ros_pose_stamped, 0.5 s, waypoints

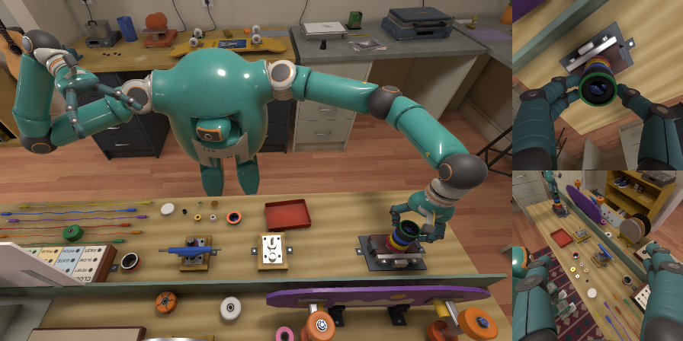R 278 -239 1214, 61 59 -53, 74 -67 10, 126, tips 0 -75 146, 12 74 147, -12 74 147. L 544 497 945, -1 1 -100, -65 -76 0, 47, tips 0 33 145, 12 -31 146, -12 -30 146. Base. Camera 808 72 1543, -67 5 -74, 12 99 -4
right_pose: {position: {x: 0.2779, y: -0.2391, z: 1.2142}, orientation: {x: -0.790, y: -0.377, z: -0.458, w: 0.153}}
right_gripper: {position: 0.1261}
right_thumb: {thumb_x: 0.0000, thumb_y: -0.0749, thumb_z: 0.1456}
right_index: {index_x: 0.0115, index_y: 0.0736, index_z: 0.1467}
right_middle: {middle_x: -0.0115, middle_y: 0.0736, middle_z: 0.1467}
left_pose: {position: {x: 0.5437, y: 0.4968, z: 0.9447}, orientation: {x: -0.937, y: 0.349, z: 0.006, w: 0.001}}
left_gripper: {position: 0.0466}
left_thumb: {thumb_x: 0.0000, thumb_y: 0.0333, thumb_z: 0.1453}
left_index: {index_x: 0.0115, index_y: -0.0306, index_z: 0.1464}
left_middle: {middle_x: -0.0115, middle_y: -0.0302, middle_z: 0.1462}
base: {forward: 0.0000, left: 0.0000, turn_left: 0.000}

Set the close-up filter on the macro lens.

right_pose: {position: {x: 0.2776, y: -0.2391, z: 1.2139}, orientation: {x: -0.790, y: -0.377, z: -0.458, w: 0.153}}
left_pose: {position: {x: 0.5203, y: 0.4342, z: 0.9867}, orientation: {x: -0.935, y: 0.350, z: -0.051, w: 0.018}}
left_gripper: {position: 0.0731}
left_thumb: {thumb_x: 0.0000, thumb_y: 0.0451, thumb_z: 0.1452}
left_index: {index_x: 0.0115, index_y: -0.0452, index_z: 0.1464}
left_middle: {middle_x: -0.0115, middle_y: -0.0444, middle_z: 0.1462}
